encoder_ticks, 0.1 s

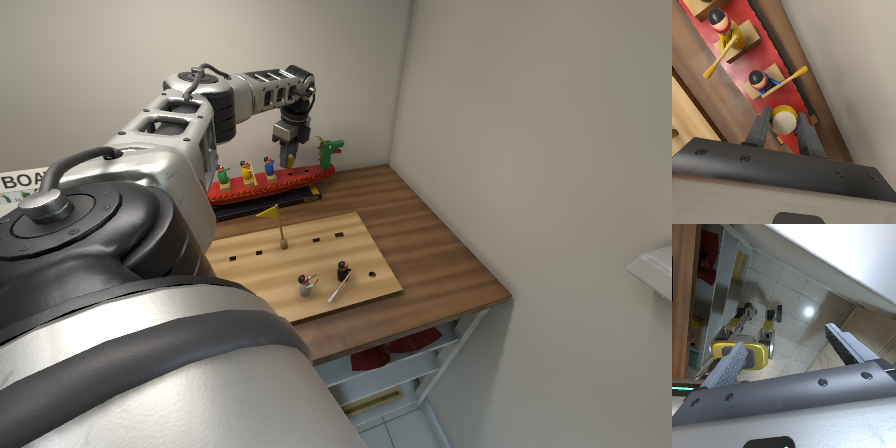R joints -8 134 49 116 -36 96 -145, 280 -210 404, 0 0 -100, 30 -95 0, 110. L joints 92 67 -103 41 -97 84 -87, 407 681 124, -13 23 -96, 88 47 -1, 35. Torso joints 480. Base. Head 52 42. Camera 93 66 481, 46 59 -66, 78 -62 0
1953,3570,2606,3362,1642,3141,393,110,3098,2810,876,2519,949,3009,1063,35,480,0,0,2048,2635,2521

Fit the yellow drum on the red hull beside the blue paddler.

1953,3570,2606,3362,1642,3142,393,110,3077,2799,876,2499,957,2989,1057,25,480,0,0,2048,2635,2521
